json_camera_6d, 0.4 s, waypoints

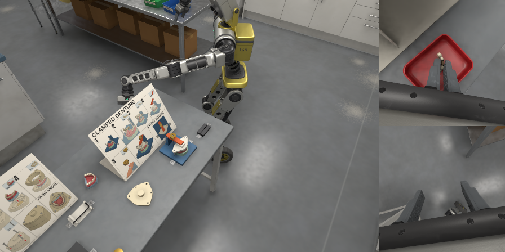R -73 -787 1753, -28 41 87, 63 -60 49, 70. L -359 -57 1427, -2 97 25, -100 -3 3, 8. Base. Camera 1087, -1 -64 -77
{"right": {"position": [-0.073, -0.787, 1.753], "rotation": [-0.719, -0.689, 0.089, 0.634, -0.598, 0.491], "gripper": 0.070}, "left": {"position": [-0.359, -0.057, 1.427], "rotation": [-0.041, 0.246, -0.969, -0.999, -0.031, 0.034], "gripper": 0.008}, "base": [0.000, 0.000, 0.000]}

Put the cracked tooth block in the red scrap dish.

{"right": {"position": [-0.072, -0.787, 1.753], "rotation": [-0.713, -0.695, 0.094, 0.641, -0.592, 0.489], "gripper": 0.070}, "left": {"position": [-0.359, -0.053, 1.431], "rotation": [-0.042, 0.247, -0.968, -0.999, -0.034, 0.035], "gripper": 0.000}, "base": [0.000, 0.000, 0.000]}
